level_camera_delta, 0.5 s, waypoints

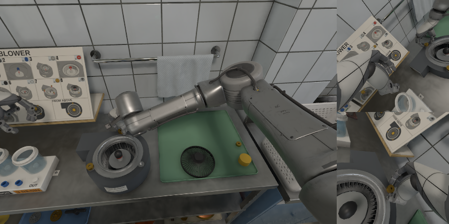R -211 545 459, 2 100 0, -69 1 73, 29, tips 15 27 135, 26 73 135, 6 73 135, -11 46 61. L -476 385 351, 0 100 0, -25 0 -97, 40, tips 14 -22 134, 25 -79 135, 7 -79 135, -11 -43 71. Base. Camera 663, 0 69 73, 100 0 0

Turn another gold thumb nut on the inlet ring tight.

R499499502498425502501t500500500i500500500m500501500r500498509 L499500500500500500501t500500500m500500500r500499499 B500500500
